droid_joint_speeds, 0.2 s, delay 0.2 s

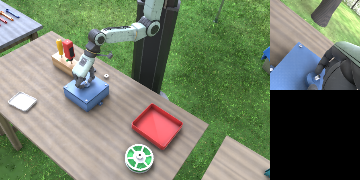R joints 41 -2 105 11 -68 -17, 478 -271 82, 0 0 -100, 91 -41 0, 15, tips 23 31 129, 23 79 132, 8 52 83, -14 49 74. Torso joints 783. Camera 1288 113 1021, -67 -10 -74, -22 97 7

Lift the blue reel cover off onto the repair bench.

[0.00, 0.06, 0.31, -0.02, -0.35, 0.07, 0.99, 0.000, 0.005, -0.001, 0.000, -0.006, -0.002, 0.000, 0.000, -0.005, 0.000, 0.003, -0.005, 0.000]
